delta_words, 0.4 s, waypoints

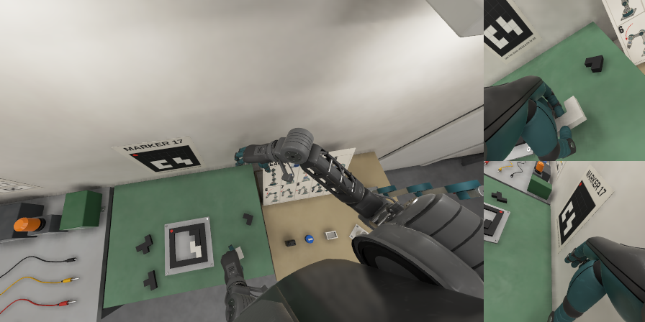R 41 613 217, 0 100 0, -96 0 26, 96, tips 15 -12 123, 21 106 124, 4 106 125, -13 107 122. L -28 804 -110, 0 100 0, 40 0 -92, 8, tips 18 -30 106, 18 -63 108, 6 -43 67, -10 -40 59. Base. Head -34 69. Camera 840, 0 93 36, 100 0 0

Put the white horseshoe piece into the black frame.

R right 0 L up 4 close 8t500497498i501505498m500499497r500499498
